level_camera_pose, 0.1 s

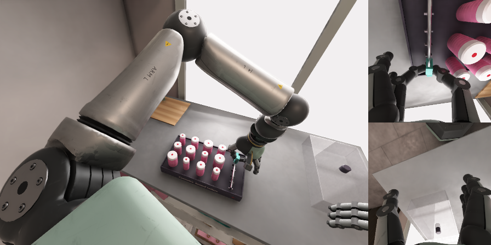R 450 440 58, 0 100 0, -76 0 65, 126, tips 0 -75 145, 23 74 147, 0 74 147, -23 74 147. L 216 508 325, -9 98 18, -89 -16 42, 8, tips 0 13 144, 23 -78 145, 0 -13 146, -23 -78 145. Base. Head 40 44. Camera 589, 0 69 72, 100 0 0
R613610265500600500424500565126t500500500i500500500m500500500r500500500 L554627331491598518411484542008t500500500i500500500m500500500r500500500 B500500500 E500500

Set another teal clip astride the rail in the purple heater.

R612610264500600500424500565126 L554628332491598518411484542000t500488494m500521490
